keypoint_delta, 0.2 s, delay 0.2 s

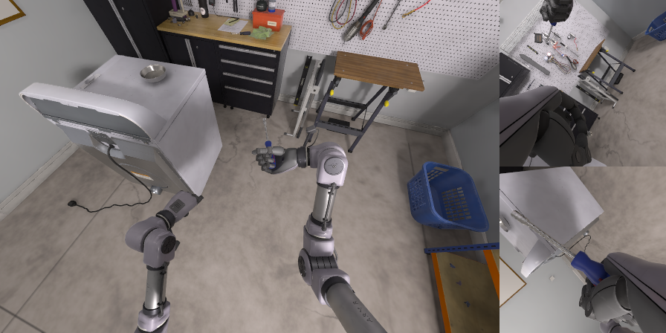R 9 424 303, -94 -33 5, -31 94 16, 0, tips 19 63 106, 21 39 65, 5 38 65, -11 33 58, -27 36 53. L -220 656 211, 0 91 42, -64 32 -69, 0, tips 15 -40 108, 21 -52 109, 5 -45 64, -12 -42 57, -28 -40 52. Base. Head 0 60. Camera 1588, 0 87 50, 100 0 0

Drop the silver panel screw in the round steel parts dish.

R500461500501496499498504500t506521481i499496499m500504495r500502498l500501499 L500461500t500498500i500504497m500500500r500500500l500500500 B500500500 E500499
